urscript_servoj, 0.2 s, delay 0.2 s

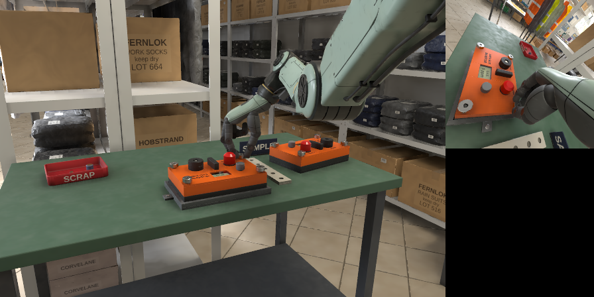R joints 18 51 49 36 -92 -76, 769 -94 77, 0 0 -100, 47 88 0, 11, tips 20 40 148, 31 69 150, 8 72 150, -13 49 72. Torso joints 661. Base. Camera -111 281 367, 90 -33 -28, -34 -94 0
servoj([0.3149, 0.8869, 0.8472, 0.6344, -1.5972, -1.3336])
rq_move(231)
set_thumb([0.020, 0.040, 0.148])
set_index([0.031, 0.069, 0.150])
set_middle([0.008, 0.072, 0.150])
set_ring([-0.013, 0.049, 0.072])
set_torso([0.661])
set_base([0.000, 0.000, 0.0000])

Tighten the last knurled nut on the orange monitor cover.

servoj([0.2957, 0.7182, 1.1746, 0.5207, -1.5015, -0.9015])
rq_move(255)
set_thumb([0.022, 0.061, 0.141])
set_index([0.029, 0.058, 0.146])
set_middle([0.008, 0.060, 0.145])
set_ring([-0.013, 0.050, 0.069])
set_base([0.000, 0.000, -0.0002])
